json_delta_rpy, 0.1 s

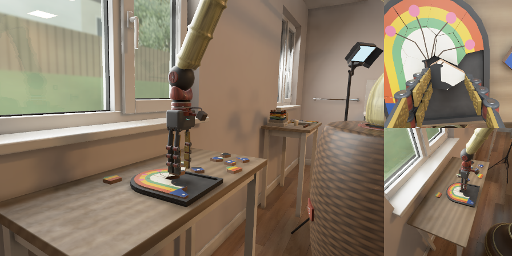R 565 -187 62, 0 -1 -100, -29 -96 1, 55. Camera 296 576 289, 29 -95 -13, -96 -30 2

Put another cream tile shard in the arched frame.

{"arm": {"position": {"x": 0.6, "y": 0.8, "z": -0.5}, "grip": 0.37}}
